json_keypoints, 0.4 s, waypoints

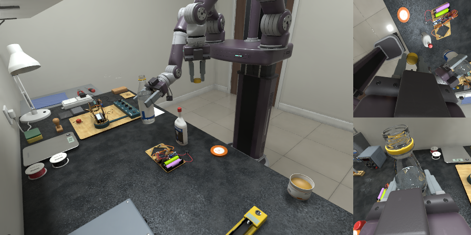R 692 -7 965, 92 19 -33, 21 -98 1, 64. L 512 146 1056, 0 1 -100, 83 -56 0, 30. Camera 1014 700 1286, -51 -72 -47, -79 60 -7
{"right": {"points": [580.8, -30.3, 1004.7, 682.8, 33.8, 964.5, 700.2, -47.9, 965.0]}, "left": {"points": [511.8, 145.3, 1175.6, 532.8, 132.0, 1055.6, 491.1, 160.0, 1055.7]}}

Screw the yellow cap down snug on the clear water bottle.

{"right": {"points": [501.4, -21.9, 974.4, 605.3, 33.9, 934.4, 619.1, -31.0, 934.8]}, "left": {"points": [510.3, 125.5, 1183.2, 524.7, 116.8, 1063.2, 497.2, 137.0, 1063.3]}}
